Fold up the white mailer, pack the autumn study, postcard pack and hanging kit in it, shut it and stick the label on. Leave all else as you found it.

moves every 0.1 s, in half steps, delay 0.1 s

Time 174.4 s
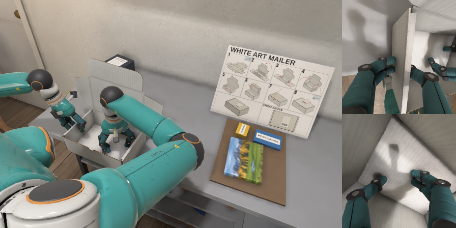C542 R460675394496600503404497474052t500465645i512533646m488534647e515615340 L424668407535594500586467462006t500509642i512486645m488486645e330621392

L504498500499500497500
hold
Rt500497501 Lt500478486i500516494m500518493
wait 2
L505500498505500509500
Ri500503501 L505502498510500522500
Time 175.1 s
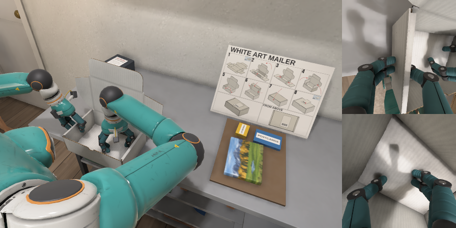C542 R460674394496600503403497474053t500465646i512535647m488534647e515615340 L424668407535594500587468461006t500509642i512486645m488486645e331621393

Ri500502500 L507504499511500527500
Ri500501500 L507504499512500526500
Ri500499500 L504504500512500526500
Ri500497499 L504506500511500525500
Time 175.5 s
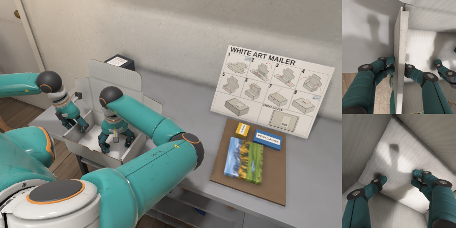C542 R460675394496600503403497474054t500465646i512537647m488534647e515615340 L424669407518598507590486460004t500507641i512486646m488485646e339619396

L502506501507500519500
Rt500497500i500497499
Lt500482488i500518492m500519492
Ri500499500
